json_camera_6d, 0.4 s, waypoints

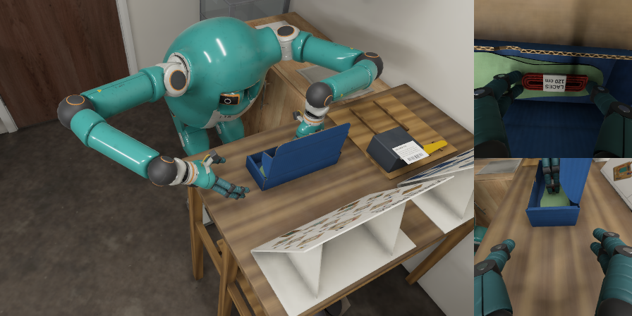R -16 52 1027, 71 9 70, 47 68 -56, 116, tips 0 -67 146, 12 66 147, -12 66 147. L 217 -7 1140, -4 71 70, 89 -29 35, 94, tips 0 58 146, 12 -53 146, -12 -53 147. Base. Camera 1716, 7 -66 -74
{"right": {"position": [-0.016, 0.052, 1.027], "rotation": [0.526, -0.727, -0.442, 0.471, 0.681, -0.560], "gripper": 0.116, "thumb": [0.000, -0.067, 0.146], "index": [0.012, 0.066, 0.147], "middle": [-0.012, 0.066, 0.147]}, "left": {"position": [0.217, -0.007, 1.140], "rotation": [-0.458, -0.635, 0.622, 0.888, -0.294, 0.354], "gripper": 0.094, "thumb": [0.000, 0.058, 0.146], "index": [0.012, -0.053, 0.146], "middle": [-0.012, -0.053, 0.147]}, "base": [0.000, 0.000, 0.000]}

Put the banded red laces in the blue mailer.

{"right": {"position": [-0.016, 0.052, 1.027], "rotation": [0.526, -0.727, -0.442, 0.471, 0.681, -0.560], "gripper": 0.116, "thumb": [0.000, -0.067, 0.146], "index": [0.012, 0.066, 0.147], "middle": [-0.012, 0.066, 0.147]}, "left": {"position": [0.217, -0.006, 1.141], "rotation": [-0.458, -0.636, 0.621, 0.888, -0.296, 0.352], "gripper": 0.098, "thumb": [0.000, 0.061, 0.146], "index": [0.012, -0.056, 0.146], "middle": [-0.012, -0.056, 0.147]}, "base": [0.000, 0.000, 0.000]}
